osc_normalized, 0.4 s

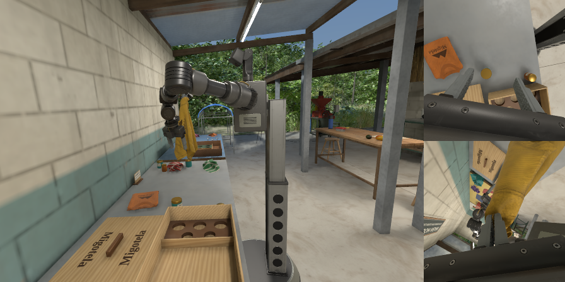R 496 -98 626, -6 82 -58, -62 -48 -62, 4. L 434 262 373, -6 -33 -94, -96 26 -3, 75. Base. Camera 69 1284 602, 17 -97 -19, -99 -16 -5

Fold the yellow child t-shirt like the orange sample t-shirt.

[0.001, -0.019, 0.000, 0.017, -0.326, 0.226, 1.00, 0.024, -0.058, -0.096, -0.147, 0.048, 0.085, -0.37, 0.000, 0.000, 0.000]
